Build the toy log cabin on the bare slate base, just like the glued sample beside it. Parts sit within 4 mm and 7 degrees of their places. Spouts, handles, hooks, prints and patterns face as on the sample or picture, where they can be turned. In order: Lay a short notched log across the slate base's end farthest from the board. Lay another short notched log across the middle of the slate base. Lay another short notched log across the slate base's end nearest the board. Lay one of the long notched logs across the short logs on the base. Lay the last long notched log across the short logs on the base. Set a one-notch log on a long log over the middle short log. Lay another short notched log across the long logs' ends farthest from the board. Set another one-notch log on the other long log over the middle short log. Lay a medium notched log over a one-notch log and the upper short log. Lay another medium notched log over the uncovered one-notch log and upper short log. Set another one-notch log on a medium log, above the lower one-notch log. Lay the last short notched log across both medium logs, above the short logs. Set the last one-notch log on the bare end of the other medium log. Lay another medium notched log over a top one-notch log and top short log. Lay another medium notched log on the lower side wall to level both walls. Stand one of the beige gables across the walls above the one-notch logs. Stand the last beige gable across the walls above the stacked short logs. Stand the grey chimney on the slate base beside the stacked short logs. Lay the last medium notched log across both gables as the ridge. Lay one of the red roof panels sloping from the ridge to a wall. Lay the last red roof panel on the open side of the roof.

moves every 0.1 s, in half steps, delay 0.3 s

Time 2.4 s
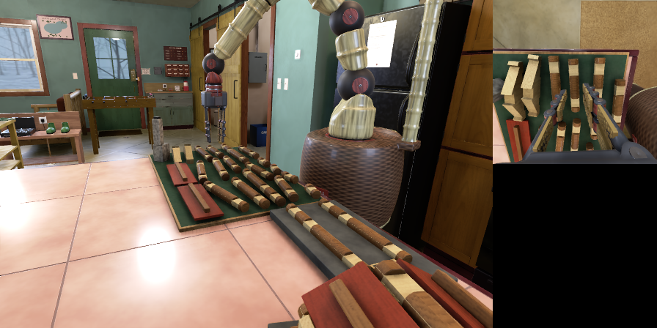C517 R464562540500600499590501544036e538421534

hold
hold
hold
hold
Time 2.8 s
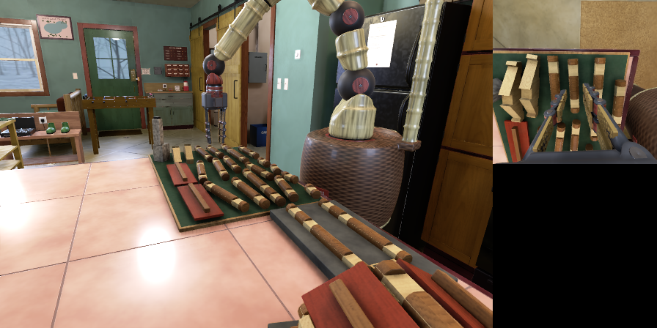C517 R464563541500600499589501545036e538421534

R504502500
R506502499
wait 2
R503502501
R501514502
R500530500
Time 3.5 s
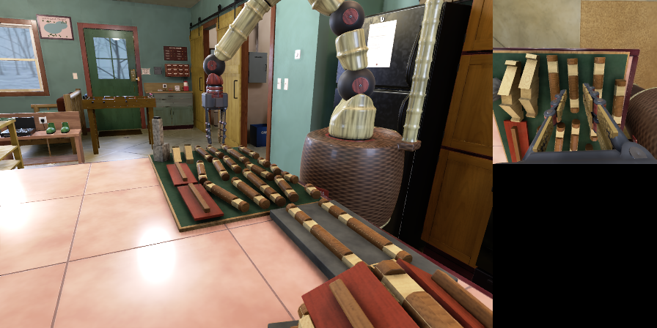C517 R464563540500600499589501545036e538421534

R502544499
R502548499500500500465
R500536500
R503522501
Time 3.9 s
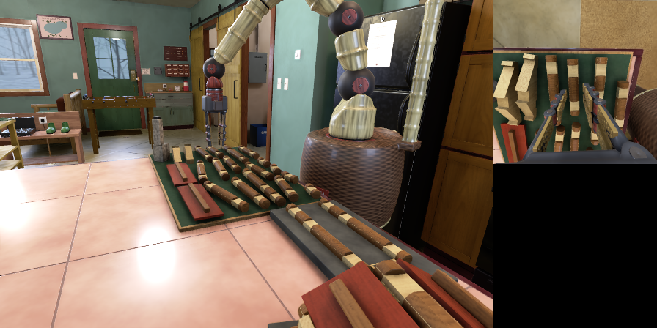C517 R464567540500600499590501545036e536423534

R503508501501500502500
hold
hold
hold
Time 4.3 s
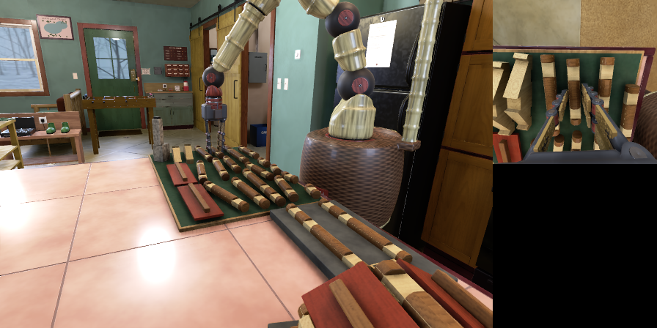C517 R463574540500600499590500545027e531426534

hold
R504486500
R507470496
R516450476500494500500
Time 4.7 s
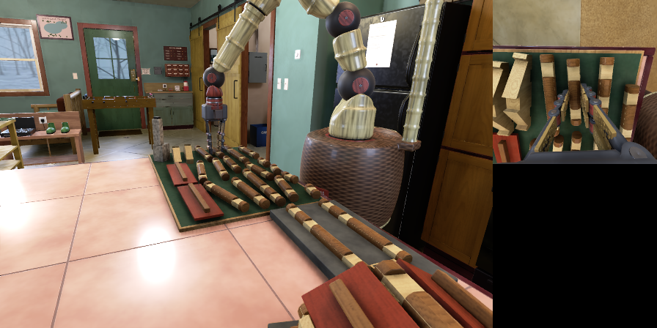C517 R464574540500600500589500545024e531427534

R529442451500488500500
R540446428500484500500
R545460413500480500500
R546472408499478498500
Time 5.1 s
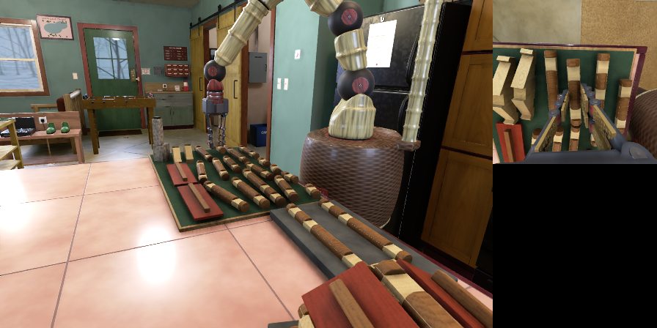C517 R465567537499600500588501547024e536423533

R548478407499476498500
R549482405499476498500
R550484403497476499500
R552486402497476499500
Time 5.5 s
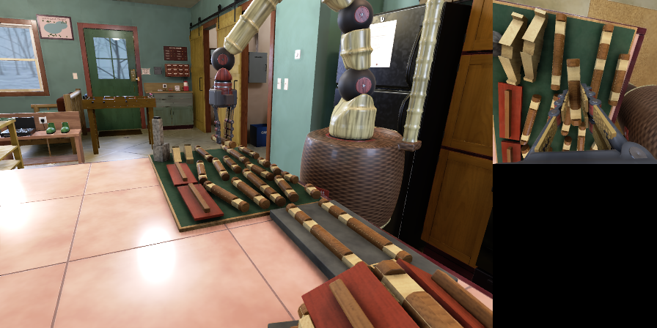C517 R475558519499600501580500559024e547416525

R552488402497476499500
R552492402499478498500
R550494403499478498500
R550496403497476499500
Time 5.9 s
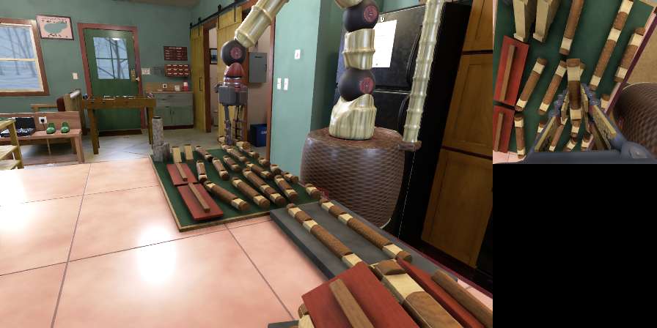C517 R485555498499600501569500573024e556412518

R549496401497476499500
R550496403497476499500
R549496401499476498500
R549498401498476497500
